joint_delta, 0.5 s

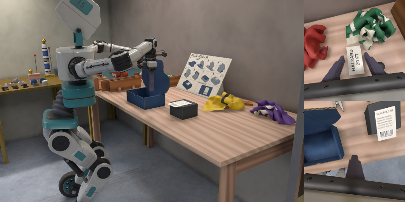R joints 109 57 -93 105 -77 100 -124, 436 -280 143, 0 0 -100, -13 -99 0, 0. L joints 106 52 -120 66 -85 50 -157, 670 463 48, 49 7 -87, 15 -99 0, 70. Torso joints 239. Base. Camera -41 -1755 536, 30 91 -29, 95 -31 -2

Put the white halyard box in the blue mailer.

L461491499486490462507497 B500500500
